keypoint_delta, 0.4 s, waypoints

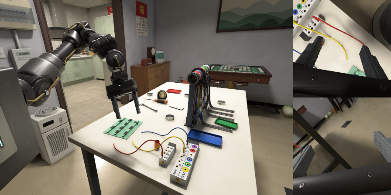R 24 703 -82, 87 7 49, 43 38 -82, 110. L -76 242 489, 23 86 -46, -96 27 2, 69. Base. Camera 1166, -1 35 94, 100 2 0

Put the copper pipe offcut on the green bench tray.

R500500500499500500500500500 L515525506549476464521490521
